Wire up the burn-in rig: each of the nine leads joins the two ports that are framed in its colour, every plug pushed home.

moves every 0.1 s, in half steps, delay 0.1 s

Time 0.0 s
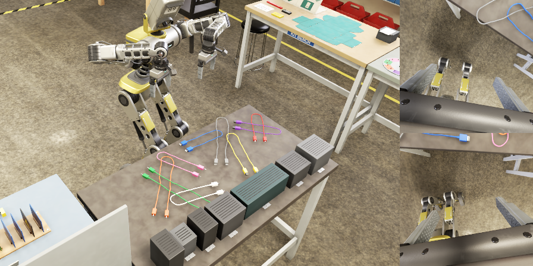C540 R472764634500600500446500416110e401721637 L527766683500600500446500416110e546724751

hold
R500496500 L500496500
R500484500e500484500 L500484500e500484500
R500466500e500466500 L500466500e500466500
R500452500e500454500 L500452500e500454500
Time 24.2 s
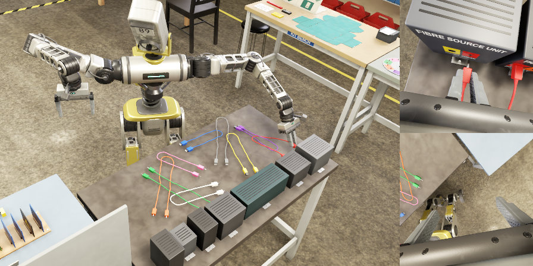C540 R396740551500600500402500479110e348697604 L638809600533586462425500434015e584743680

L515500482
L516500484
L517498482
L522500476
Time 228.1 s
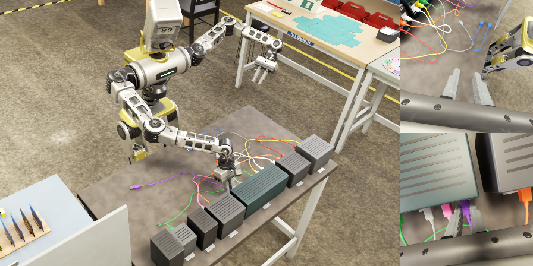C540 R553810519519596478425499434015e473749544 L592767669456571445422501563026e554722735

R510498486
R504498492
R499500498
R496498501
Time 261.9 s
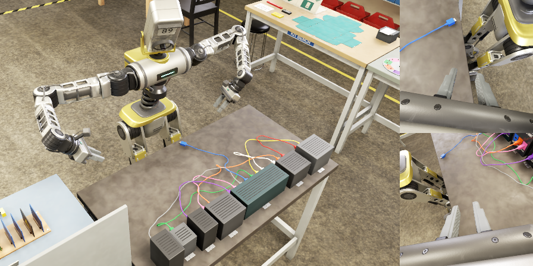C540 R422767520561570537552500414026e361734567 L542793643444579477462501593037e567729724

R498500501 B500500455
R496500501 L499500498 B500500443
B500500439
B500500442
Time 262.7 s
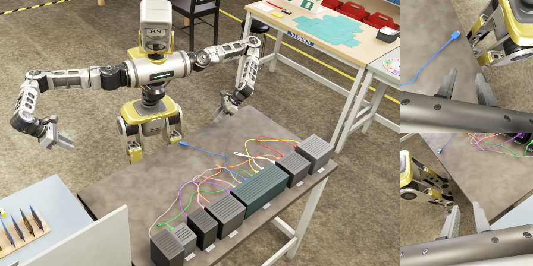C540 R391767535568570520528500404026e344734595 L538793622440579492487500599037e583730695

hold
hold
hold
L497502499
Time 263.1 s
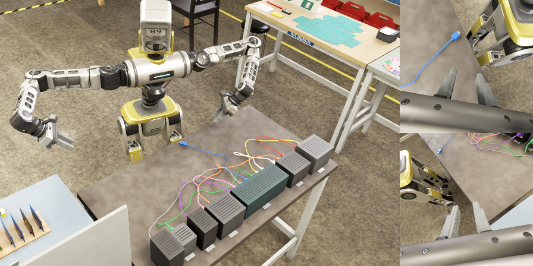C540 R391767534568570520528500404026e344734595 L538793622439579492487501599037e582729695

L486508488499506498500
L467514475501512497500
L449520460500522494500
L435524450501532491500
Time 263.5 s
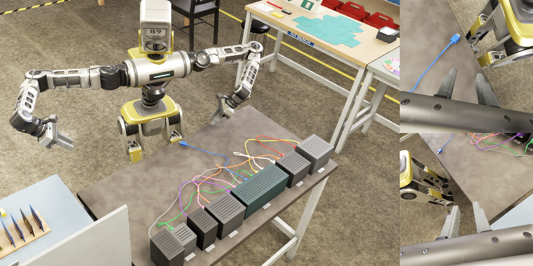C540 R391767535568570520528500404026e344734595 L533795619440580496493500600037e585734691

L424526443501540489500
L422530441498544488500
L426540446496542489500e481580357
L435548456497534490500e472558381
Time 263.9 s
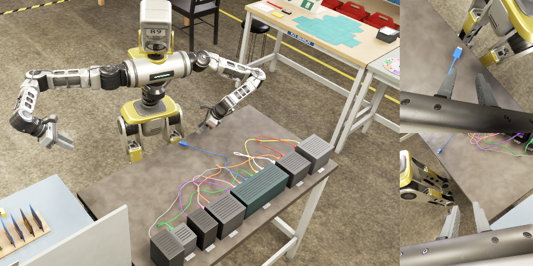C540 R391767534568570520528500404026e344734595 L516802606449585514526500596037e587760656

L452546476498522494500
L468538492499512498500
L483524499
hold
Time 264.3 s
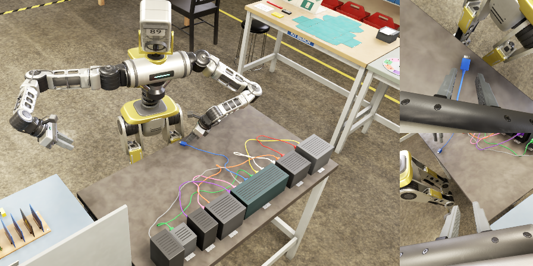C540 R391767535568570520528500404026e344734595 L508810603453586519537499593037e583766646

hold
hold
L491518505
L481536506498498501500
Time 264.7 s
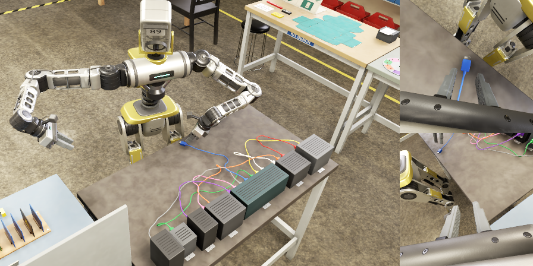C540 R391767534568570520528500404026e344734595 L508811602453586519537500593037e582767645

L479540507
L483532506
L487524506
L490516503
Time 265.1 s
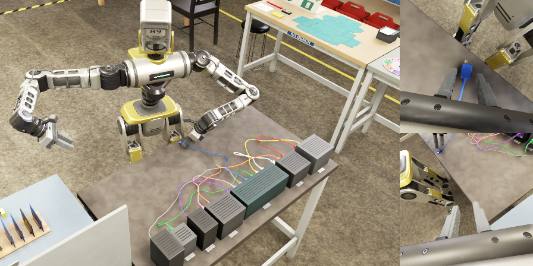C540 R391767534568570520528500404026e344734595 L504819604453586518536501593037e581770646

hold
L498502501
hold
L500500500499500498463
hold
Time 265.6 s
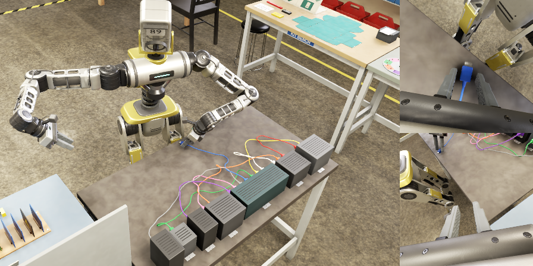C540 R391767534568570520528500404026e344734595 L503820604453586518536501593037e580772646

hold
hold
hold
hold
L501476497500498500500
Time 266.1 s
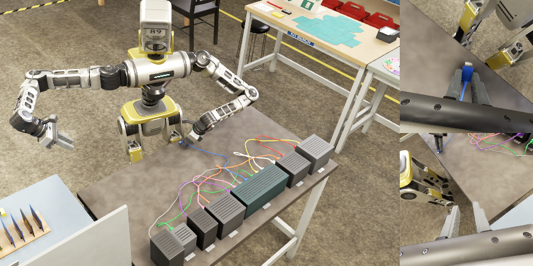C540 R391767534568570520528500404026e344734595 L503820604454587517536501593019e580772646

L503452491500492500500
L510436473502476499500
L515432455503460501500
L521440441501448502500
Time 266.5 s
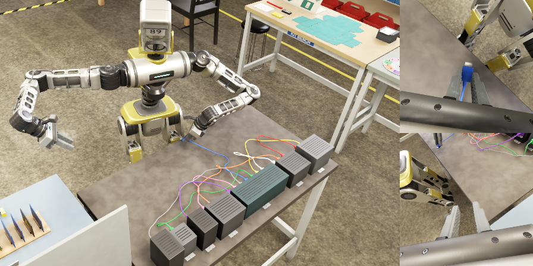C540 R391767534568570520528500404026e344734595 L505810600452587512525500597019e581769645

L522454432500442500500
L523470429500438500500
L521480430500438500500
L522488432500436500500
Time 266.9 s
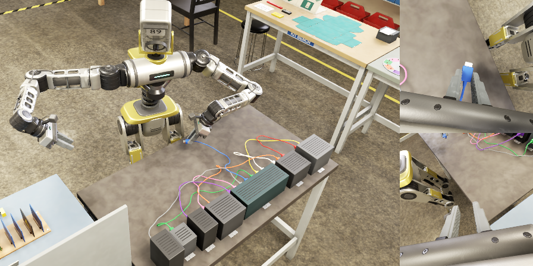C540 R391767534568570520528500404026e344734595 L509801586451587491482500598019e583765645

L521492434500436500500
L521496436498436501500
L522498438498438501500
L522500438500438500500
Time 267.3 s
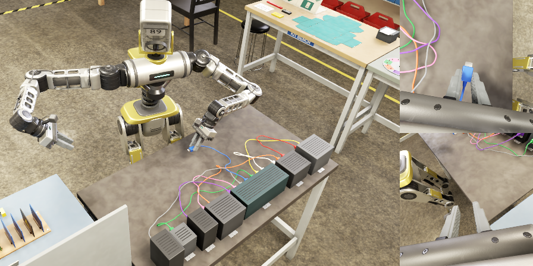C540 R391767534568570520528500404026e344734595 L514799572460587470440500580019e582765643

L520502439500436500500
L520500439500436500500
L521500441500436500500
L520500439500436500500
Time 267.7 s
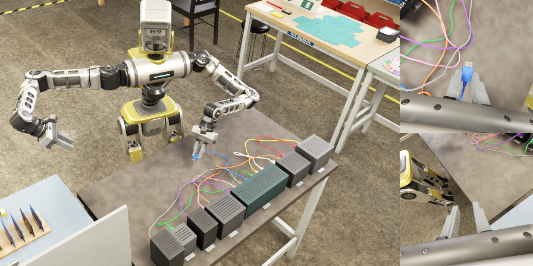C540 R391767535568570520528500404026e344734595 L518800559478587455410500544019e579768636

L519502437500436500500
L521500436500436500500e462506443
L523500436499436498500e459502440
L522502432499438498500
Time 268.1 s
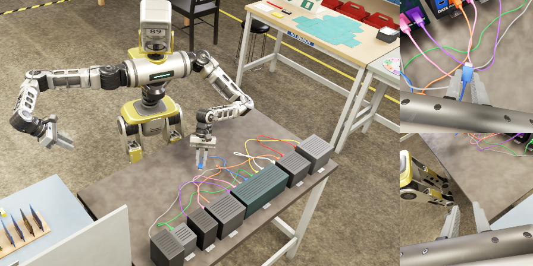C540 R391767534568570520528500404026e344734595 L523800546500587450400500499019e571771625

L523506429500438500500
L526510424498438501500
L526516420497440499500
L530526417499448498500
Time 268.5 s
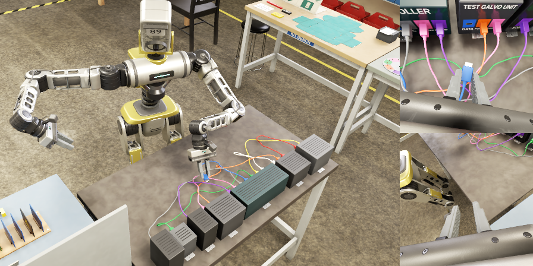C540 R391767535568570520528500404026e344734595 L528801530523587455411500454019e560771612

L531532420500460500500
L530536438498476501500
L526532458
L517520480
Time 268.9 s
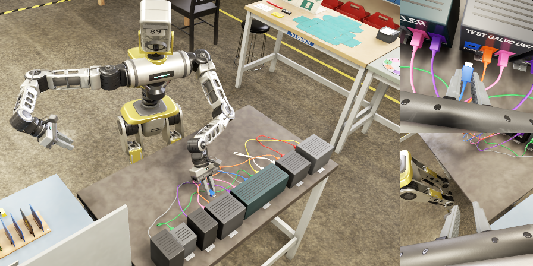C540 R391767534568570520528500404026e344734595 L534808515534586463426501433019e546768601

L506508494
hold
hold
L510498491
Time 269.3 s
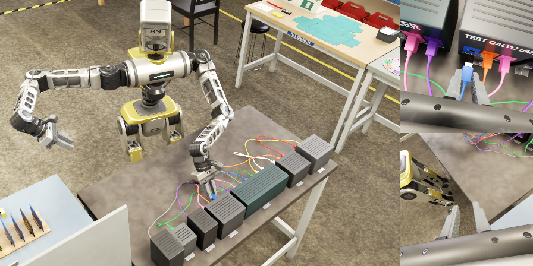C540 R391767535568570520528500404026e344734595 L535810513534586462425500434019e545768600

L519496481503502501500
L520496477
L517498480
L515500482
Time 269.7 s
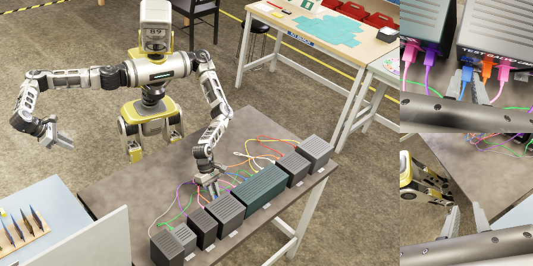C540 R391767534568570520528500404026e344734595 L539810510533587463425500434019e544766599

L516500484
L518502479
L520502477
L522502476
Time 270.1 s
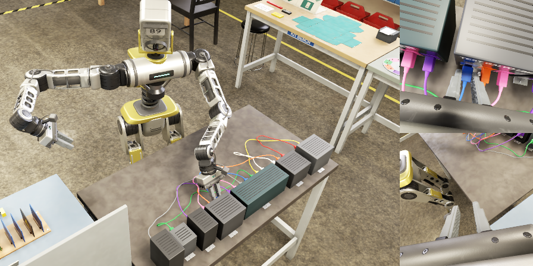C540 R391767535568570520528500404026e344734595 L540809508532588465425501434019e542764596

L520502477
L514502485
L508502491
L503502497e513502506
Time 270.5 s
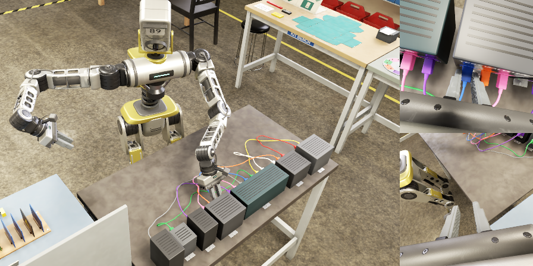C540 R391767535568570520528500404026e344734595 L541809507532588465425501434019e541763596

L500502500
hold
hold
L500502500498500501510
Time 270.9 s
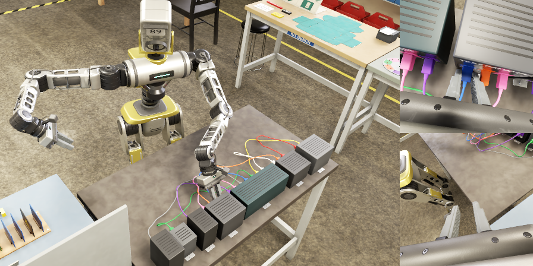C540 R391767534568570520528500404026e344734595 L541809507533587463425500434019e543764597

hold
hold
hold
L498496501
L494482506
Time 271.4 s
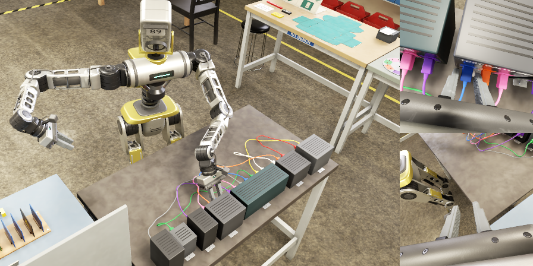C540 R391767534568570520528500404026e344734595 L541810508533587462425500434029e543764597

L486464515
L475442527
L468428538502500499521
L457418550
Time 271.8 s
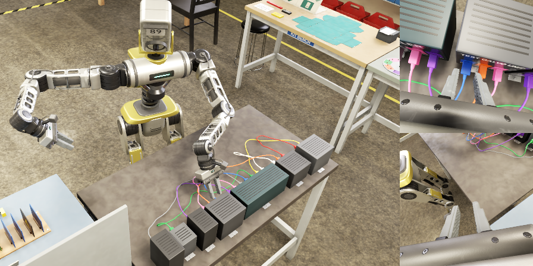C540 R391767534568570520528500404026e344734595 L538802511533587462425500434029e546763598

L451416556
L451422556500500500500e512482498
L456432552
L465450541
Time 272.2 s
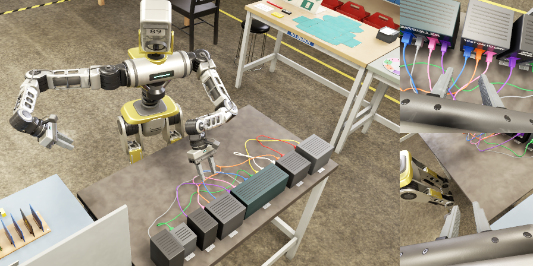C540 R391767535568570520528500404026e344734595 L527784523533587462425500434050e549760598

L476464529
L486482515
hold
L500500500
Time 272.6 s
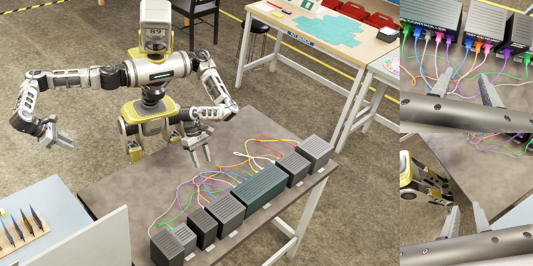C540 R391767535568570520528500404026e344734595 L523777528533587462425500434050e549759598

hold
L503500501500500500470
L518506509e522496510
L540512519e545494523
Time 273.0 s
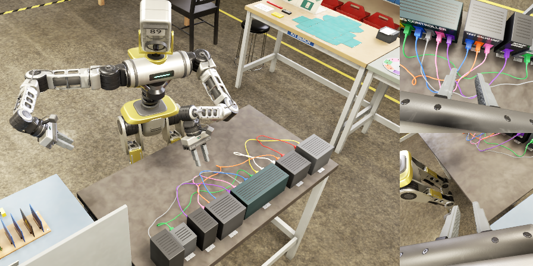C540 R391767534568570520528500404026e344734595 L523777529533587463425500434022e549759598

L564516529e561500539
L582520538
L597526544
L603530546
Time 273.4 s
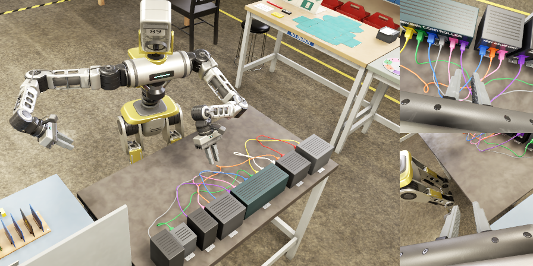C540 R391767534568570520528500404026e344734595 L540782537533587462425500434020e564761609

L607530549
L607528549
L609528549
L606528547e548496589
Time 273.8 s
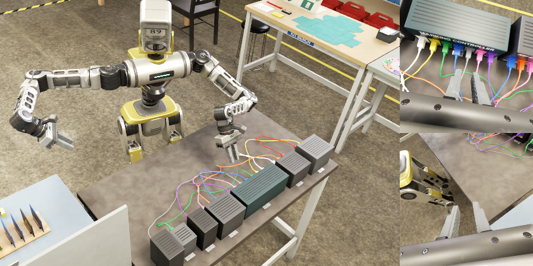C540 R391767534568570520528500404026e344734595 L560787546533587462425500434020e574763623

L598530544e539492582
L585532533e524502566
L563534517e509510541
L539532504
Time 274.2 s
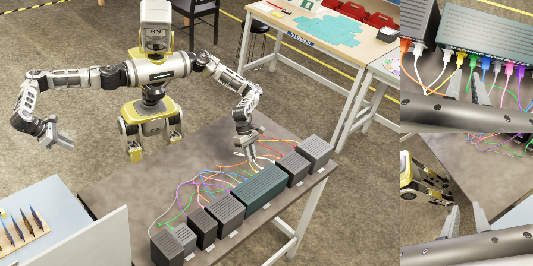C540 R391767535568570520528500404026e344734595 L580794554533587462425500434020e583763640

L518520498
L506508498
hold
hold
L500500500500500500505
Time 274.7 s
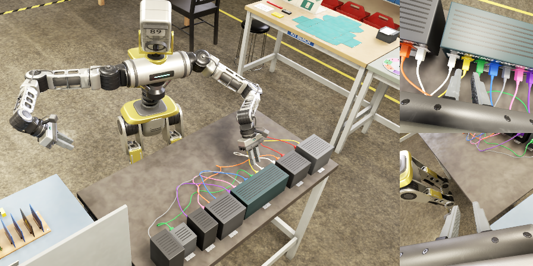C540 R391767534568570520528500404026e344734595 L584797554533587463425500434020e583765643

hold
hold
hold
L501506497
L506518492
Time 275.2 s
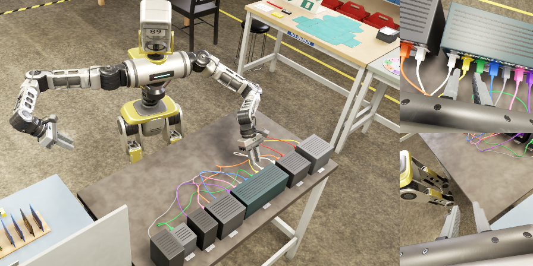C540 R391767535568570520528500404026e344734595 L584798553533587463425500434025e583765643

L508530487
L512538486
L514538485499500498500
L512534486
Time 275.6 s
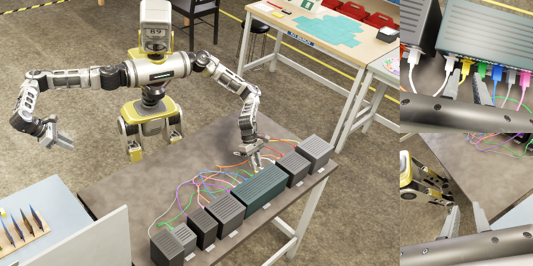C540 R391767534568570520528500404026e344734595 L586805551533587463425500434025e581767641

L509526489
L508518493
L505510496
hold
